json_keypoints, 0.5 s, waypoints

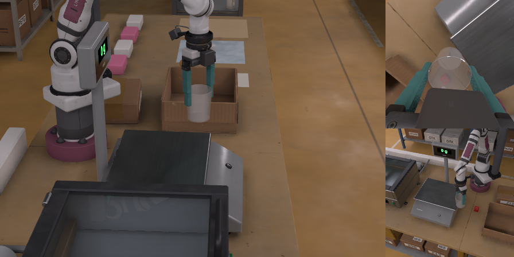R 290 198 1055, 0 2 -100, 0 -100 -2, 66. Camera 1400 -836 1726, -66 60 -45, 67 74 1
{"arm": {"points": [289.8, 195.7, 1174.6, 289.5, 240.4, 1055.3, 289.6, 154.7, 1054.0]}}

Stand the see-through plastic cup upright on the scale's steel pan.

{"arm": {"points": [349.1, 68.0, 1192.7, 349.3, 109.4, 1072.7, 349.4, 26.2, 1072.8]}}
